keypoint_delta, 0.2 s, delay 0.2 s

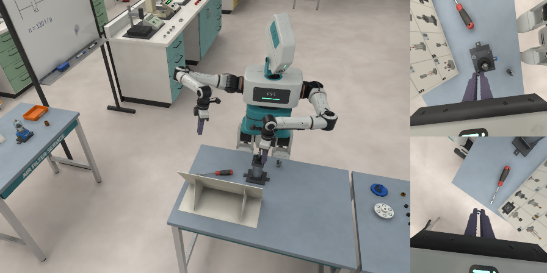R -60 1088 1299, -13 99 -3, 21 0 -98, 9. L 288 1167 1144, 1 100 0, 39 -1 92, 9. Base. Camera 1348, -2 65 76, 100 3 0

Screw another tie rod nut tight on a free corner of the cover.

R500500500502500492498500509 L501517500496501490498500509 B500500500
